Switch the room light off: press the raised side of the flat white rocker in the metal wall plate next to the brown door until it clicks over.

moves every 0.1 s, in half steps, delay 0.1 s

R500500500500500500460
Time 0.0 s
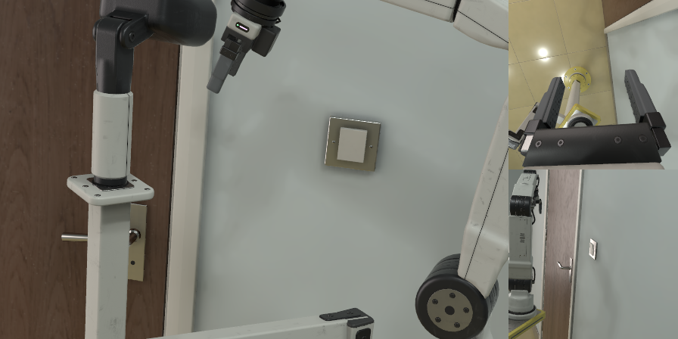C518 R495559531466592521523487596065

R509504506503500497460
R523510517505500489460
R538518531508500481468
R550526542512500476500
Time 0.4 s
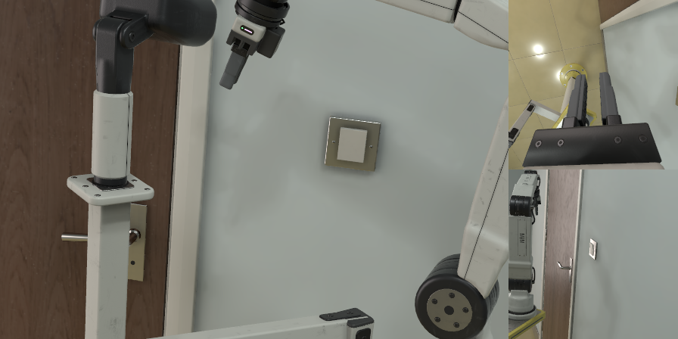C518 R500561535473593524522482596000

R560530551514500473500
R565532556517498469500
R569532557518498467500
R569534557518500465500
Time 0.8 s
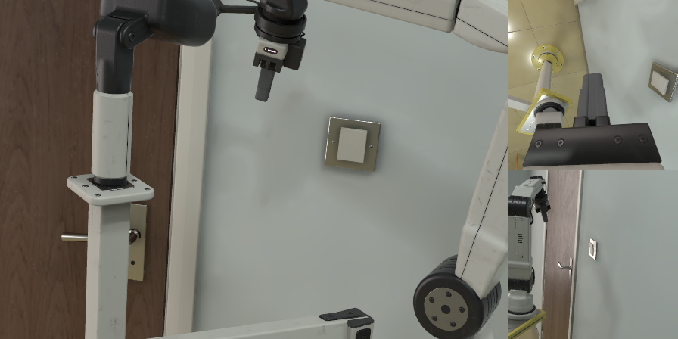C518 R514568546494593535515466593000

R569534559518500465500
R567534558518500467500
R565536558518500467500
R565538558518498467500
